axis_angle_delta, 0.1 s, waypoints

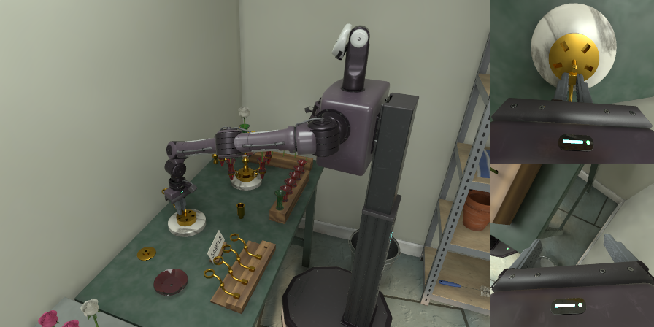R 379 -535 89, 26 27 -93, 71 -71 0, 110. L 630 306 63, 0 0 -100, 19 98 0, 13. Base. Camera -219 1188 984, 44 -74 -51, -87 -50 -3

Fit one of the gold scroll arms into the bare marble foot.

right position: 0.0 0.0 0.0; rotation: -0.76 -0.29 0.59 0.3
left position: 0.0 0.1 0.0; rotation: -0.48 -0.75 -0.46 0.1; gripper: 2.3
